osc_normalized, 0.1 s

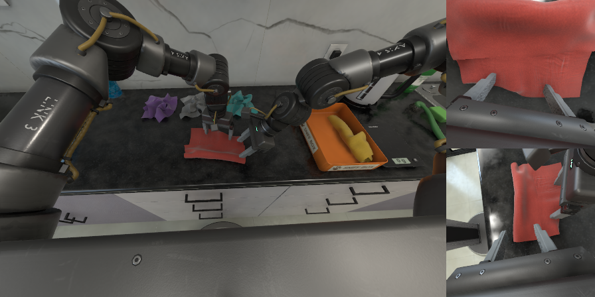R 418 -88 82, 6 50 -86, 100 1 8, 55. L 539 -5 14, 0 -1 -100, 35 93 -1, 99. Base. Head -3 56. Camera 120 -4 521, 56 -3 -83, -5 -100 0

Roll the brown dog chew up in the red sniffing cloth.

[0.000, 0.000, 0.000, 0.000, 0.000, 0.000, 0.00, 0.017, 0.001, 0.000, 0.001, 0.002, 0.031, -0.80, 0.000, 0.000, 0.000, 0.000, 0.000]
